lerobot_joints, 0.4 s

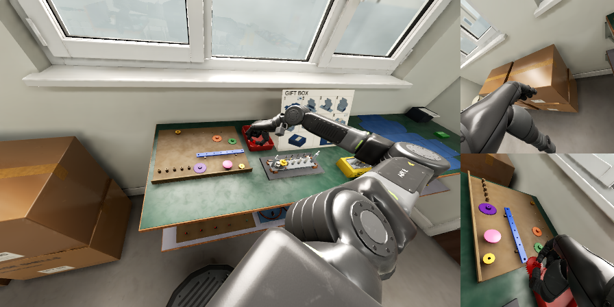R joints 115 110 -113 104 99 -46 -23, 369 -534 94, 6 6 -100, 98 20 7, 2, tips 17 34 106, 18 58 108, 7 45 63, -10 43 56, -22 42 51. L joints 110 66 -83 128 72 -84 63, 451 241 248, 0 0 -100, -100 0 0, 96, tips 15 12 123, 21 -106 124, 4 -106 125, -13 -107 122, -28 -104 102. Torso joints 196. Base. Head -46 41. Camera 121 -61 560, 42 -54 -73, -71 -70 10
{"right_j1.pos": 115.0, "right_j2.pos": 110.4, "right_j3.pos": -113.1, "right_j4.pos": 104.5, "right_j5.pos": 99.4, "right_j6.pos": -46.3, "right_j7.pos": -22.6, "right_grip.pos": 2, "right_thumb_x.pos": 17.4, "right_thumb_y.pos": 33.9, "right_thumb_z.pos": 106.0, "right_index_x.pos": 18.3, "right_index_y.pos": 57.6, "right_index_z.pos": 108.1, "right_middle_x.pos": 6.7, "right_middle_y.pos": 44.9, "right_middle_z.pos": 63.2, "right_ring_x.pos": -10.1, "right_ring_y.pos": 43.4, "right_ring_z.pos": 56.3, "right_little_x.pos": -21.8, "right_little_y.pos": 41.6, "right_little_z.pos": 51.2, "left_j1.pos": 110.2, "left_j2.pos": 66.1, "left_j3.pos": -83.3, "left_j4.pos": 128.2, "left_j5.pos": 72.1, "left_j6.pos": -83.6, "left_j7.pos": 62.5, "left_grip.pos": 100, "left_thumb_x.pos": 15.0, "left_thumb_y.pos": 12.0, "left_thumb_z.pos": 123.1, "left_index_x.pos": 21.1, "left_index_y.pos": -105.7, "left_index_z.pos": 124.2, "left_middle_x.pos": 4.0, "left_middle_y.pos": -106.2, "left_middle_z.pos": 125.3, "left_ring_x.pos": -12.6, "left_ring_y.pos": -106.9, "left_ring_z.pos": 121.5, "left_little_x.pos": -28.2, "left_little_y.pos": -104.4, "left_little_z.pos": 102.2, "t1.pos": 196.1, "forward.pos": 0.0, "left.pos": 0.0, "turn_left.pos": 0.0, "pan.pos": -45.7, "tilt.pos": 41.3}

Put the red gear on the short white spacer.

{"right_j1.pos": 115.9, "right_j2.pos": 123.7, "right_j3.pos": -105.8, "right_j4.pos": 102.4, "right_j5.pos": 105.9, "right_j6.pos": -58.7, "right_j7.pos": -37.7, "right_grip.pos": 0, "right_thumb_x.pos": 18.1, "right_thumb_y.pos": 39.1, "right_thumb_z.pos": 102.9, "right_index_x.pos": 19.5, "right_index_y.pos": 50.1, "right_index_z.pos": 104.2, "right_middle_x.pos": 6.7, "right_middle_y.pos": 44.9, "right_middle_z.pos": 63.1, "right_ring_x.pos": -10.4, "right_ring_y.pos": 42.8, "right_ring_z.pos": 56.0, "right_little_x.pos": -21.4, "right_little_y.pos": 41.6, "right_little_z.pos": 51.1, "left_j1.pos": 110.0, "left_j2.pos": 66.1, "left_j3.pos": -83.3, "left_j4.pos": 128.2, "left_j5.pos": 71.9, "left_j6.pos": -83.5, "left_j7.pos": 62.6, "left_grip.pos": 100, "left_thumb_x.pos": 15.0, "left_thumb_y.pos": 12.0, "left_thumb_z.pos": 123.1, "left_index_x.pos": 21.1, "left_index_y.pos": -105.7, "left_index_z.pos": 124.2, "left_middle_x.pos": 4.0, "left_middle_y.pos": -106.2, "left_middle_z.pos": 125.3, "left_ring_x.pos": -12.6, "left_ring_y.pos": -106.9, "left_ring_z.pos": 121.5, "left_little_x.pos": -28.2, "left_little_y.pos": -104.4, "left_little_z.pos": 102.2, "t1.pos": 196.6, "forward.pos": 0.0, "left.pos": 0.0, "turn_left.pos": 0.0, "pan.pos": -45.7, "tilt.pos": 41.3}
